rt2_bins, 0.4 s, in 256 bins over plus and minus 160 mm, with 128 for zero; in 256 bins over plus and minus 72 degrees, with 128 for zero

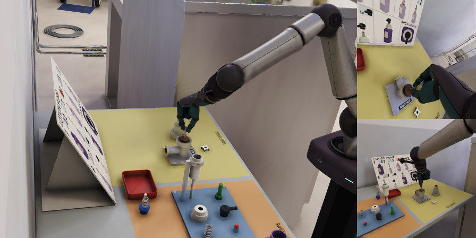R 535 -287 111, 0 0 -100, 30 -95 0, 0, tips 15 37 124, 16 55 125, 6 44 65, -9 40 58, -21 40 53. Base. Camera 1341 668 821, -55 -68 -48, -81 57 11

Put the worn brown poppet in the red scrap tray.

0 166 143 148 128 128 134 255 128 128 128 128 128 128 128 129 127 127 129 128 128 128 128 128 128 128
